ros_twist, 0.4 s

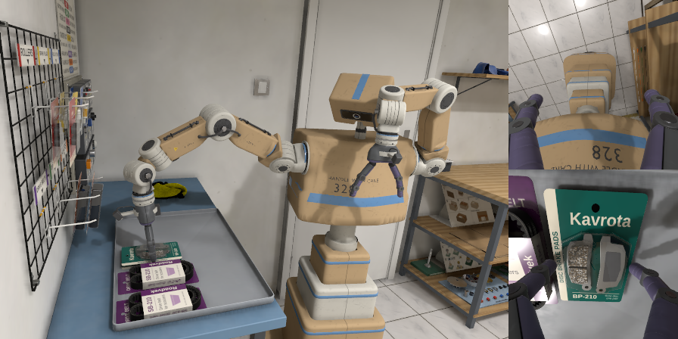R 232 -700 34, -3 12 -99, -98 -22 0, 93, tips 0 -55 146, 0 55 147. L 281 -42 238, 0 0 -100, 0 -100 0, 126, tips 0 75 146, 0 -74 147. Base. Camera 1189 -555 566, -95 15 -28, 13 99 7

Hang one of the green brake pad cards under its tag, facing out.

right_twist: {linear: {x: 0.001, y: 0.000, z: -0.011}, angular: {x: 0.00, y: 0.00, z: 0.00}}
right_gripper: {position: 0.083}
right_thumb: {thumb_x: 0.000, thumb_y: 0.018, thumb_z: 0.000}
right_index: {index_x: 0.000, index_y: -0.011, index_z: -0.001}
left_twist: {linear: {x: 0.000, y: 0.000, z: 0.000}, angular: {x: 0.00, y: 0.00, z: 0.00}}
left_gripper: {position: 0.126}
left_thumb: {thumb_x: 0.000, thumb_y: 0.000, thumb_z: 0.000}
left_index: {index_x: 0.000, index_y: 0.000, index_z: 0.000}
cmd_vel: {linear: {x: 0.000, y: 0.000}, angular: {z: 0.000}}
